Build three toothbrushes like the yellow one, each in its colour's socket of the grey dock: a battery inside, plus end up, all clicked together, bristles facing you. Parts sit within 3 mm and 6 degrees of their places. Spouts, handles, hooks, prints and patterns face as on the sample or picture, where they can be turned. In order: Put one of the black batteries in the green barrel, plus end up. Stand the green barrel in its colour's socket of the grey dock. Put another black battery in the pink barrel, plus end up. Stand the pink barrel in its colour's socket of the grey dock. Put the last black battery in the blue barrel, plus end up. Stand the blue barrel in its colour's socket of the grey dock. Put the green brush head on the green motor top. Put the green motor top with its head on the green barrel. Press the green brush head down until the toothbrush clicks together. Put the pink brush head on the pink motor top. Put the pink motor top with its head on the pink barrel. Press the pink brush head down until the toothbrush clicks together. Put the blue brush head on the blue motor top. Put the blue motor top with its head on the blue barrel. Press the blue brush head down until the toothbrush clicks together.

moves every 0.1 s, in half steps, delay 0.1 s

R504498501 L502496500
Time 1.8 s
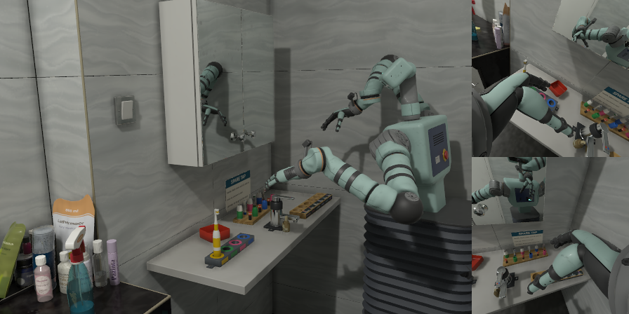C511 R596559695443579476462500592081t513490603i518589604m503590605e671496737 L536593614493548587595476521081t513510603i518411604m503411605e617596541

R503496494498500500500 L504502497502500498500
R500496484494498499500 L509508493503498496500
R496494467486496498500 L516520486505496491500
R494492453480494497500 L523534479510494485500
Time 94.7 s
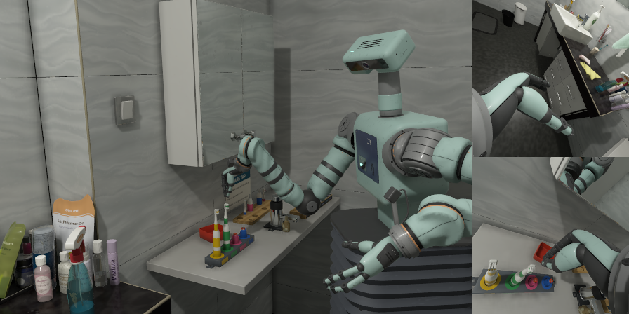C511 R492601622482598488444500583001t512529604i514549605m506536559e560613616 L546591445435537566550455574081t513510603i518411604m503411605e660562444

R549480601495496507500i499509500e527518552
R547492605495496507500
R547502603497500508500
R547508603497504508500e549518569
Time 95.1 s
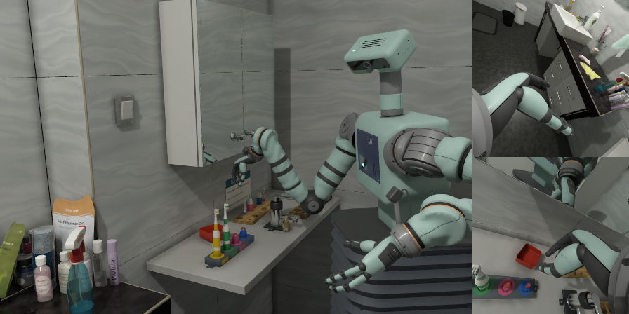C511 R502600644477596485443499582009t512524605i513555605m506536562e568617628 L546591445435537566550455574081t513510603i518411604m503411605e660562443

R547512601497506508500e560514579
R547516603495508507500e572510582
R547520603495508507500
R547524601497508508500
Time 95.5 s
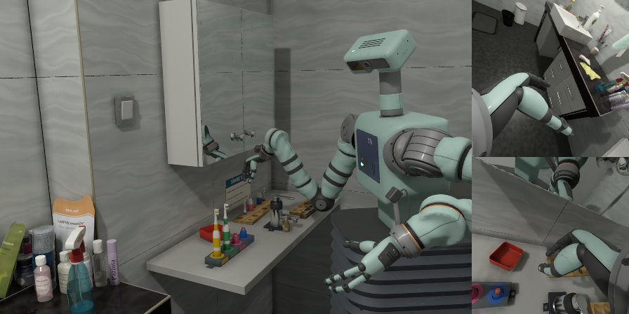C511 R510604663471594483447499585010t512523605i513555605m506536562e583620645 L546591445435537566550455574081t513510603i518411604m503411605e660562443

R548526599497510510500
R545526601497512510500
R546526599497512508500
R546528599497510508500
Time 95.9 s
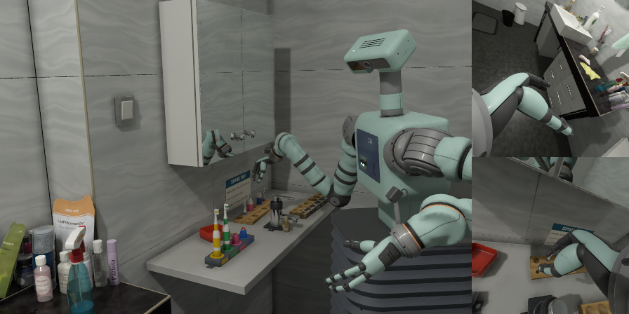C511 R520609685464591482454499589010t512523605i513555605m506536562e600619654 L546591445435537566550455574081t513510603i518411604m503411605e660562443

R544530599497512510500
R542530598497514510500
R540532598497514510500
R537534600497516508500
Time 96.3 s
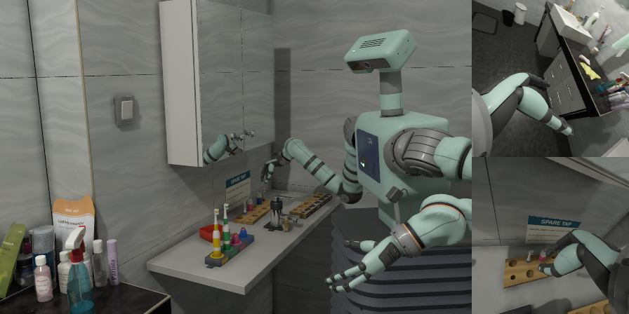C511 R530617710455588483463499593010t512523605i513555605m506536562e611617658 L546591445435537566550455574081t513510603i518411604m503411605e660562443

R534536597497518508500
R532538597497518510500
R527540598499520510500
R521542598499522508500
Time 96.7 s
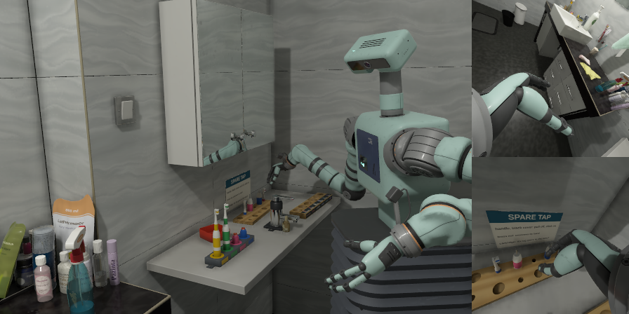C511 R536625729448584487475499597010t512523605i513555605m506536562e612615661 L546591445435537566550455574081t513510603i518411604m503411605e660562443

R516544597497526508500
R510546596497528508500
R502546589499528508500
R498542576501528506500
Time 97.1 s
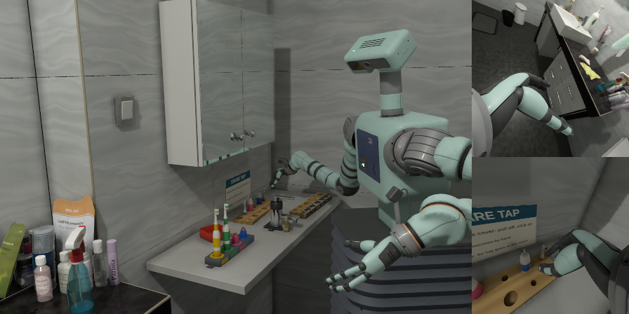C511 R539634750441580496494500600010t512523605i513555605m506536562e606611667 L546591445435537566550455574081t513510603i518411604m503411605e660562443

R495532554501522504500
R492522533500514502500
R492510513500508502500
R496502501
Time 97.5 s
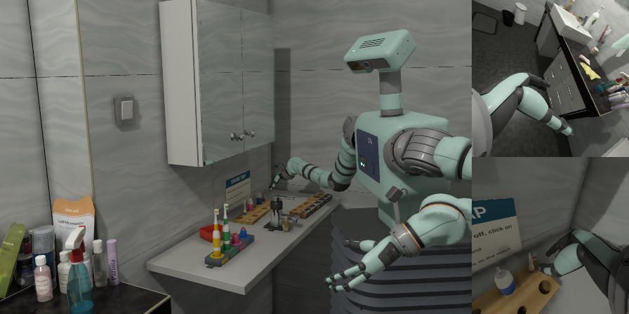C511 R538640759439579503505500600010t512523605i513555605m506536562e600609670 L546591445435537566550455574081t513510603i518411604m503411605e660562443

hold
hold
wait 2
R498498498
hold
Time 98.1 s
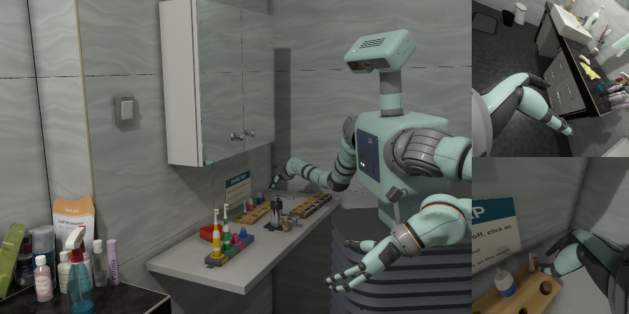C511 R538640759438579504506500600010t512523605i513555605m506536562e600609670 L546591445435537566550455574081t513510603i518411604m503411605e660562443

hold
hold
R496510497
R490524499500500498500
R480534499
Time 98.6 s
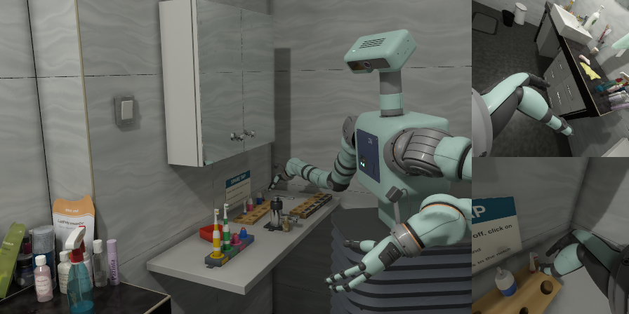C511 R537642759439579504506500600010t512523605i513555605m506536562e598609670 L546591445435537566550455574081t513510603i518411604m503411605e660562443

R472538500
R470528500
R478514501
R488504500
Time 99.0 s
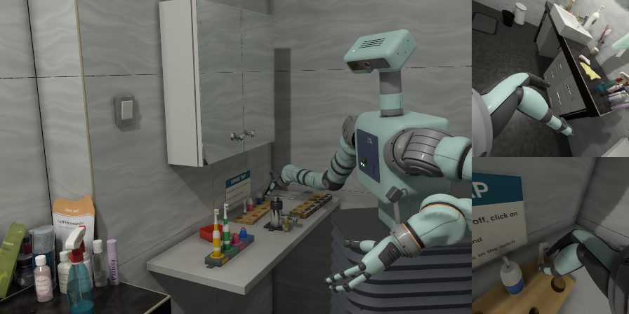C511 R531649759439579504506500600010t512523605i513555605m506536562e593607671 L546591445435537566550455574081t513510603i518411604m503411605e660562443

hold
hold
Rt500504500i500498500
Rt500506500i500496500
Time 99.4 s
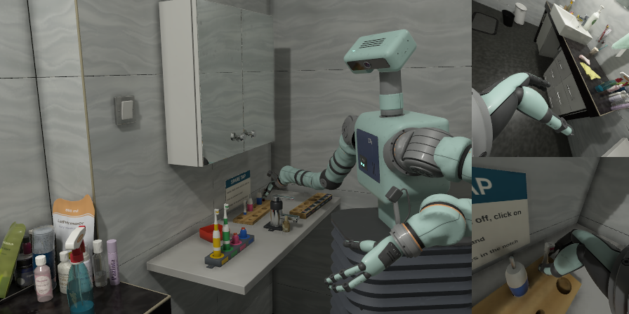C511 R531649759439579504506500600008t512525605i513554605m506536562e593607671 L546591445435537566550455574081t513510603i518411604m503411605e660562443

Rt500506499
Rt500506499i500496500
Rt500505500i500496500
Ri500496500
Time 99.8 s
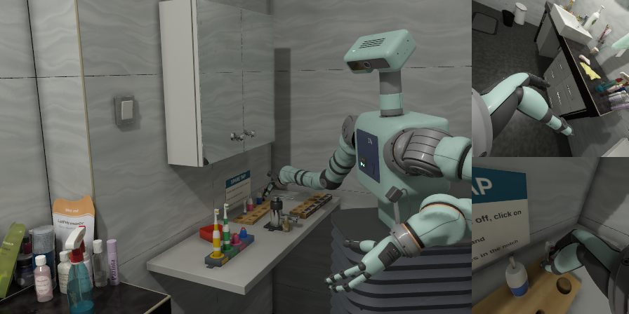C511 R531649759439579504506500600000t513531605i513550606m506536562e593607671 L546591445435537566550455574081t513510603i518411604m503411605e660562443

Rt500501499i500498499
Rt501505497i501494497m500500499
Rt501510496i502490496m500500497
Rt501511496i502490496
